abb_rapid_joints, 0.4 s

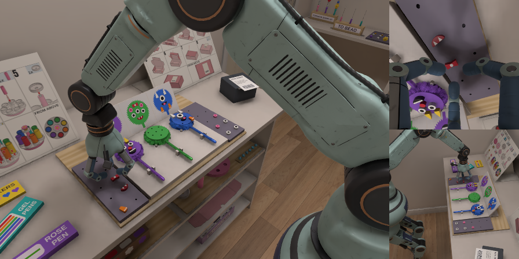R joints -12 40 90 -3 42 -12, 520 115 53, -1 -1 -100, 90 44 -1, 29, tips 0 -22 133, 19 11 133, -19 11 133. Torso joints 272. Base. Camera 60 393 606, 44 -65 -62, -80 -59 4
MoveAbsJ [-12.0,40.2,90.4,-2.8,42.1,-12.2], vmax, fine, tool0;
g_MoveTo 28.7;
Set_thumb [0.0,-22.4,132.5];
Set_index [19.4,11.2,132.6];
Set_middle [-19.3,11.2,132.7];
Set_torso [271.9];
Set_base [0.0,0.0,0.0];

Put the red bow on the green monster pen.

MoveAbsJ [-12.2,41.5,90.7,-2.6,40.2,-8.8], vmax, fine, tool0;
g_MoveTo 29.0;
Set_index [19.5,11.4,132.8];
Set_middle [-19.4,11.6,132.6];
Set_base [0.0,0.1,0.0];
